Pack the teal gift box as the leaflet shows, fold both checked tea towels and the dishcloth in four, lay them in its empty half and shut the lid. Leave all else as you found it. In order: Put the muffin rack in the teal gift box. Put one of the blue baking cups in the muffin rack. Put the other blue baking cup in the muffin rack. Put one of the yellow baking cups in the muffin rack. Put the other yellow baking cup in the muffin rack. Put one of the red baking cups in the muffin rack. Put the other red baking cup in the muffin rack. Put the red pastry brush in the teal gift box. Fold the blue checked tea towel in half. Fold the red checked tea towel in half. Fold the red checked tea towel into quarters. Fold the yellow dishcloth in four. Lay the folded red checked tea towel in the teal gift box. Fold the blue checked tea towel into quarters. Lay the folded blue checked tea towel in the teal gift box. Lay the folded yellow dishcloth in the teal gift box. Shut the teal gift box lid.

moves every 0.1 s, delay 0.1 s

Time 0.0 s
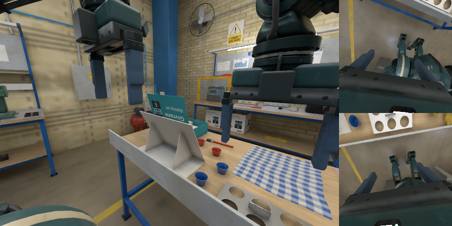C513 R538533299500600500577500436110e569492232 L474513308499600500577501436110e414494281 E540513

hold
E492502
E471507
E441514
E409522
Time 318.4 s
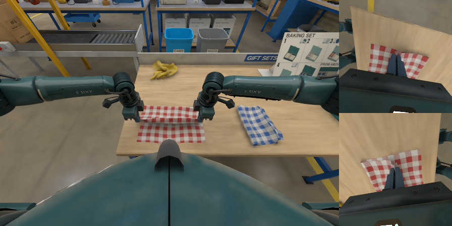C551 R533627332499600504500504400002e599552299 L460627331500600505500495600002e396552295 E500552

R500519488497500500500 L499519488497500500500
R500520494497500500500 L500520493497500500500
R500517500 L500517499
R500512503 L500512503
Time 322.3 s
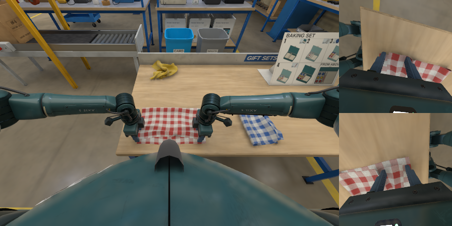C551 R533640321500600500500500400051e600559296 L460639320501600501500499600052e395559292 E500552

R500473499 L500473500
R499471498 L500471499
R500473498 L500473498
R501479498 L500479498
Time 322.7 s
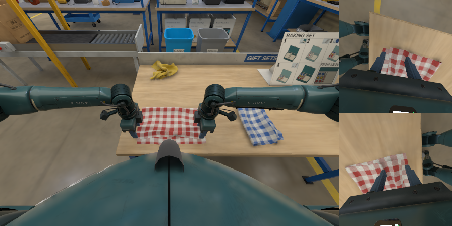C551 R533629320499600500500500400051e602554296 L460628320501600501500499600052e393554292 E500552

R500485498 L501485498
R500493499 L500493499
R500498499
L500500500
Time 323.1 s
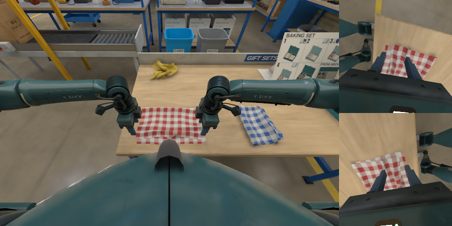C551 R533622320499600500499500400051e603551296 L460621319501600501500499600052e392551291 E500552

R500500500
R500500500500499500503
R499500501500496500500 L502500500500496500500
R497500501500493500505 L503500500499492500506
R496501501500489499500 L504501500499487500500
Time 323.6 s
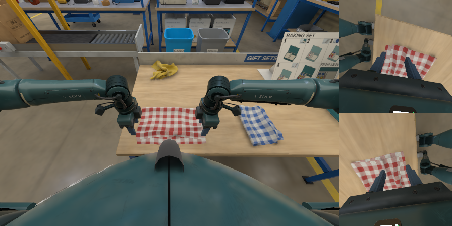C551 R533622320499600500502500400054e603551296 L461621319501600501498499600052e392551292 E500552

R496501501500486499504 L505501501500484500507
R496501501500485500500e495496504 L505501501500483501500e505500504
R496501501500485500505 L506502501500483501504e505501504
R495502501500485500500 L506502501500483500500e504501503
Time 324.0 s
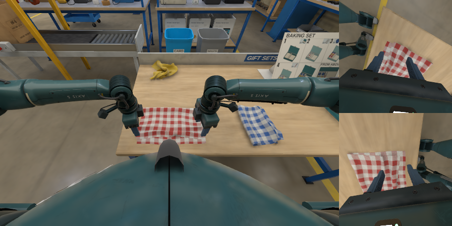C551 R531622320500600500521500402062e601550298 L463622320500600500476500597062e394552293 E500552

R495502501500484500504 L505502500500483500504
R496502501500485500500 L505502500499483500500
R496502501500485500504 L506503500499483500504
R495503501500485500500 L506503500500483500500
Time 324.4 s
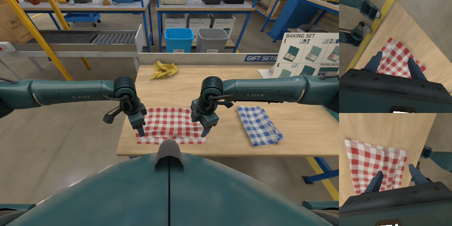C551 R529623321500600500546500411075e599550299 L465623320500600500449500586073e396554295 E500552

R495503501500485500504 L506503501500483500504
R496503501500485500500 L506503501500483500500
R496502501500485500504 L506503501500483500504
R495502501500485500500 L506503500500483500500
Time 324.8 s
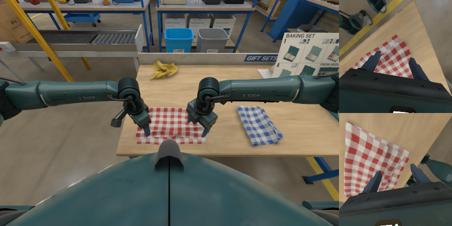C551 R527625321500600499563499422079e597551300 L468624320500600500430500572078e398555295 E500552

R494503501500484500503 L506503500500483500503
R494503501500484500500 L506503501500483500500
R495503501500485500503 L507503501499484500504
R494504501500485500500 L507504500499484501500
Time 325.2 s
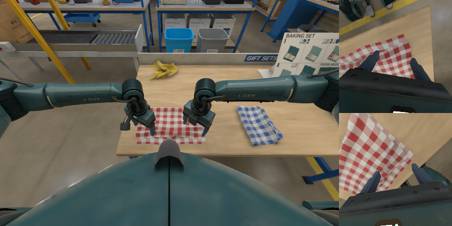C551 R525626321500600499580499439086e595551302 L470625320500600500414500551085e400557296 E500552

R494504501500485500504 L508504500500483501503
R495504501500485500500 L508504501500483500500
R495505501501485500503 L507504501500483500504
R495506501501485500500 L506505500500483500500
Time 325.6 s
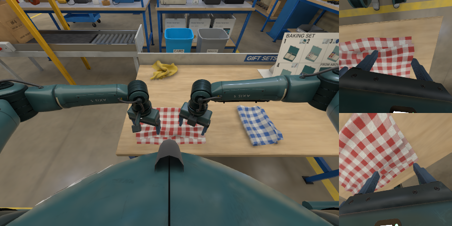C551 R522628322500600499593499462096e591552303 L474627321500600499403500525095e404560298 E500552

R496507501500485500504 L506506500500483500503
R497508500500485500500 L505508501500483500500
R498509500500486500500 L503509500500484500500
R499514500500491500500 L502513499500488500500
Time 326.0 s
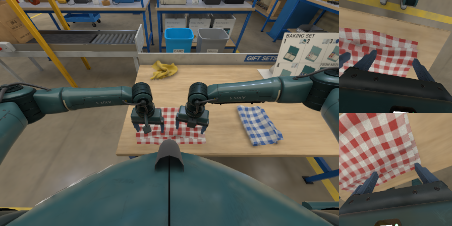C551 R521630322500600500598500482100e590553304 L476630321500600500400500502099e406563298 E500552

R500519500 L501517500500493500500
R500518500 L500518500
R500514500 L499515500e502503500
R500508500 L499509500
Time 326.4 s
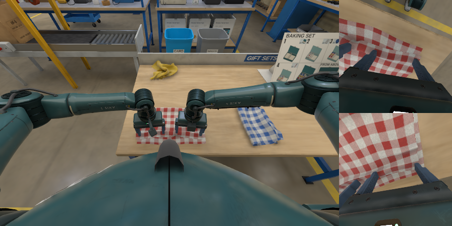C551 R521637322501600500599499490100e589556304 L477636321500600499401500489099e407566297 E500552

hold
hold
hold
hold
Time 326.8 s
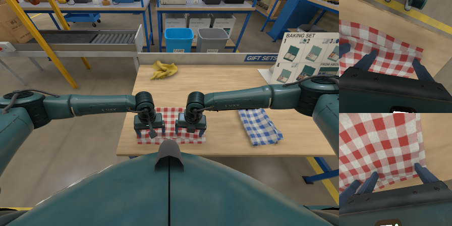C551 R521639322500600500599500489100e588557304 L476639321500600499401500490099e407566298 E500552

R500500500 L500501500
R500501500
R500502500 L500502500
R500502500 L501502500
R500502500 L501502500
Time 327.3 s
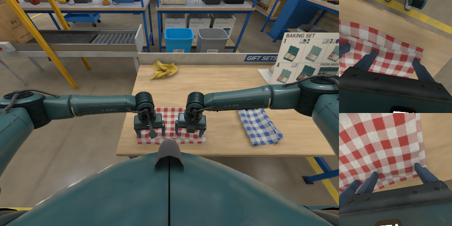C551 R521640322500600500599500489100e588557304 L476639321500600500401500490099e407567298 E500552

L500502499
R500502498500498500500 L500502497500501500500
R500502495500497500500 L500502495500502500500
R500502494500497500500 L500502494500502500500
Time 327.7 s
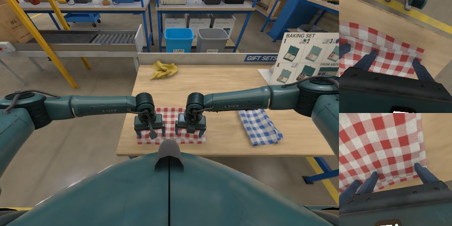C551 R521641322500600500600500491100e588558304 L477640321500600500400500490099e407567298 E500552

R501502494500497500500 L500502494500502500500
R501502494499497500500 L500502494500503500500
R501502494499497500500 L500501494500503499500
R500502493500497500500 L500501494500503499500
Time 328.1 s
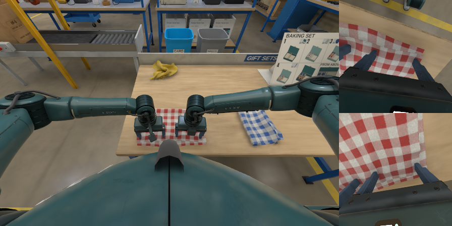C551 R521641319501600500600499496100e589558304 L477640318499600500400499495099e407567297 E500552

R500502493500497501500 L500502494
R501502493499497501500 L500502493499502500500
R501502493499497500500 L500502493499503500500
R501502493500497500500 L500502494500503499500
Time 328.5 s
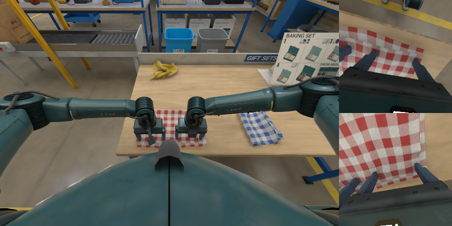C551 R521641317500600500600500500100e589558303 L477640316499600500400499498098e406567297 E500552

R501502494500498500500 L500502494500502499500
R501502496499499500500
L500502498
hold
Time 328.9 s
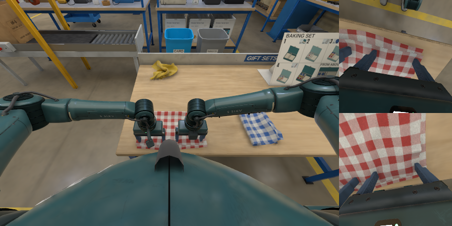C551 R521641315501600500600499503100e589558303 L477640314500600500400500502098e406567297 E500552

hold
L500491499
L500481501499500499490
L499474509
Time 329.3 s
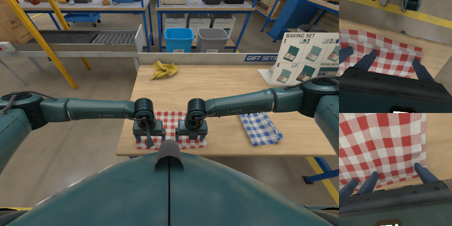C551 R521641315501600500600499503100e589558303 L477636314500600500400500501098e405566297 E500552

R500500499 L497473517500500500478
R500491499 L495476530500499500500
R499479499500500501490 L494481541500499500485
R493468496500500501485 L495487545500499499500
